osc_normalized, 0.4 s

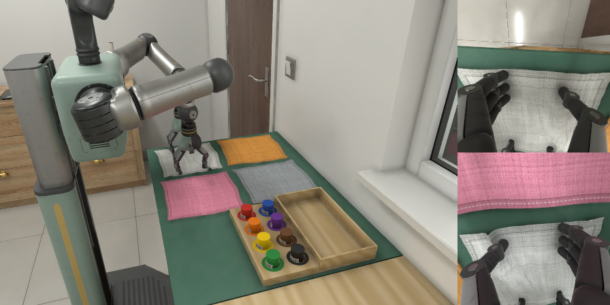R 345 107 18, -2 0 -100, -100 2 2, 86, tips 0 -53 145, 23 48 147, 0 50 146, -23 50 146. L 343 295 18, -1 1 -100, 100 -2 -1, 83, tips 0 52 144, 23 -50 147, 0 -49 147, -23 -49 147. Base. Camera 173 -1131 721, 23 86 -46, 96 -27 -2

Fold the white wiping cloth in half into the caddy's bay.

[-0.032, 0.000, -0.001, 0.000, -0.002, -0.020, -0.32, 0.000, 0.006, -0.002, 0.000, 0.014, -0.001, 0.000, 0.000, 0.000, 0.000, 0.000, 0.000, -0.014, 0.007, 0.002, -0.004, 0.000, -0.020, -0.34, 0.000, 0.000, 0.008, 0.000, 0.000, 0.000, 0.000, 0.000, 0.000, 0.000, 0.000, 0.000, 0.000, 0.000, 0.000]
